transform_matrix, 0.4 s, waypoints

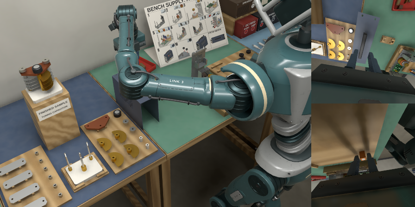R 312 -173 23, -8 61 -79, -99 -12 0, 23. L 502 330 242, 0 0 -100, 0 -100 0, 30. Base. Camera -458 839 1001, 63 -40 -67, -57 -82 -4
right matrix: 0.096 -0.992 -0.077 0.312 -0.782 -0.123 0.610 -0.173 -0.615 0.002 -0.788 0.023; gripper: 0.023
left matrix: 1.000 0.004 0.000 0.502 0.004 -1.000 0.002 0.330 0.000 -0.002 -1.000 0.242; gripper: 0.030
base: 0.000 0.000 0.000

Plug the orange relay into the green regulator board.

right matrix: 0.096 -0.992 -0.076 0.312 -0.783 -0.123 0.610 -0.172 -0.615 0.001 -0.789 0.023; gripper: 0.000
